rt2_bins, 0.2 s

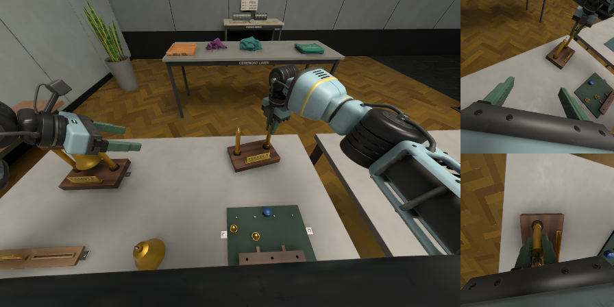R 666 -196 956, 0 0 -100, -90 -44 0, 18. L 489 261 1085, 53 -55 -65, -72 -70 1, 90. Base. Camera 166 -4 1365, 67 -3 -74, -4 -100 0

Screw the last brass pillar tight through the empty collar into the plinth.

0 128 129 128 128 128 111 232 128 128 128 128 128 128 47 128 128 128
